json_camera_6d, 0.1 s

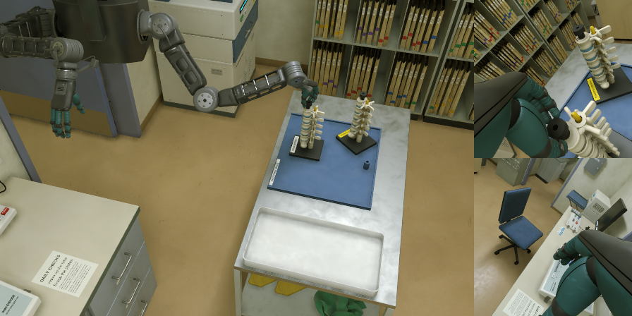R -513 -113 1523, 4 71 70, -21 69 -69, 96, tips 15 -12 123, 21 106 124, 4 106 125, -13 107 122. L 300 -236 2032, 1 70 72, -67 54 -51, 33, tips 15 -23 125, 23 -71 125, 6 -70 125, -10 -40 66. Base. Camera 1604, -2 -69 -72
{"right": {"position": [-0.513, -0.113, 1.523], "rotation": [0.977, 0.117, -0.177, -0.208, 0.692, -0.691], "gripper": 0.096, "thumb": [0.015, -0.012, 0.123], "index": [0.021, 0.106, 0.124], "middle": [0.004, 0.106, 0.125], "ring": [-0.013, 0.107, 0.122]}, "left": {"position": [0.300, -0.236, 2.032], "rotation": [0.742, 0.474, -0.474, -0.670, 0.537, -0.512], "gripper": 0.033, "thumb": [0.015, -0.023, 0.125], "index": [0.023, -0.071, 0.125], "middle": [0.006, -0.070, 0.125], "ring": [-0.010, -0.040, 0.066]}, "base": [0.000, 0.000, 0.000]}

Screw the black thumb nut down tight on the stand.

{"right": {"position": [-0.513, -0.113, 1.523], "rotation": [0.977, 0.117, -0.177, -0.208, 0.693, -0.690], "gripper": 0.096, "thumb": [0.015, -0.012, 0.123], "index": [0.021, 0.106, 0.124], "middle": [0.004, 0.106, 0.125], "ring": [-0.013, 0.107, 0.122]}, "left": {"position": [0.302, -0.237, 2.031], "rotation": [0.972, 0.161, -0.170, -0.234, 0.703, -0.671], "gripper": 0.032, "thumb": [0.015, -0.023, 0.125], "index": [0.023, -0.070, 0.125], "middle": [0.006, -0.071, 0.125], "ring": [-0.010, -0.041, 0.066]}, "base": [0.000, 0.000, 0.000]}
